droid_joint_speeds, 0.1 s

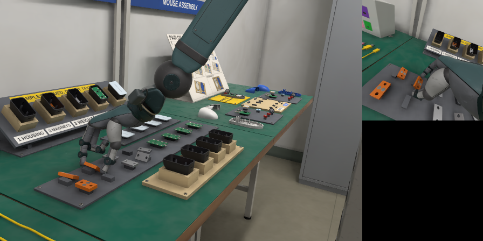R joints 65 70 81 -14 37, 376 -610 22, 41 -3 -91, -7 -100 0, 27, tips 15 18 125, 15 76 126, 6 44 74. Torso joints 730. Base. Camera 864 -168 310, -86 -44 -28, -47 88 8

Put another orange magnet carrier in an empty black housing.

[0.00, 0.00, 0.00, 0.00, 0.00, 0.80, 0.000, 0.031, 0.000, 0.000, -0.029, 0.000, 0.000, 0.000, 0.000, 0.000, 0.000, 0.000, 0.00]
